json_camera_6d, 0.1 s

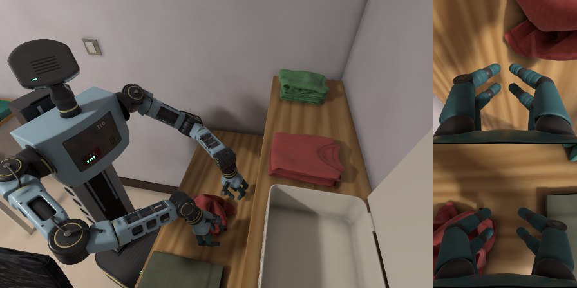R -5 337 894, 47 67 58, -26 73 -63, 40, tips 18 -28 131, 19 28 131, -19 28 131, -19 -28 131. L 88 209 1028, 26 71 65, -88 -9 46, 12, tips 19 14 131, 19 -14 131, -19 -14 131, -19 14 131. Base. Camera 921, -5 -74 -67
{"right": {"position": [-0.005, 0.337, 0.894], "rotation": [0.845, -0.145, -0.514, -0.259, 0.731, -0.632], "gripper": 0.040, "thumb": [0.018, -0.028, 0.131], "index": [0.019, 0.028, 0.131], "middle": [-0.019, 0.028, 0.131], "ring": [-0.019, -0.028, 0.131]}, "left": {"position": [0.088, 0.209, 1.028], "rotation": [-0.385, 0.698, -0.604, -0.885, -0.092, 0.457], "gripper": 0.012, "thumb": [0.019, 0.014, 0.131], "index": [0.019, -0.014, 0.131], "middle": [-0.019, -0.014, 0.131], "ring": [-0.019, 0.014, 0.131]}, "base": [0.000, 0.000, 0.000]}

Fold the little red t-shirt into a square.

{"right": {"position": [-0.005, 0.337, 0.894], "rotation": [0.845, -0.145, -0.514, -0.259, 0.731, -0.631], "gripper": 0.040, "thumb": [0.018, -0.028, 0.131], "index": [0.019, 0.029, 0.131], "middle": [-0.019, 0.028, 0.131], "ring": [-0.019, -0.028, 0.131]}, "left": {"position": [0.086, 0.212, 1.025], "rotation": [-0.521, 0.681, -0.514, -0.814, -0.216, 0.539], "gripper": 0.013, "thumb": [0.019, 0.015, 0.132], "index": [0.019, -0.015, 0.131], "middle": [-0.019, -0.015, 0.131], "ring": [-0.019, 0.015, 0.131]}, "base": [0.000, 0.000, 0.000]}
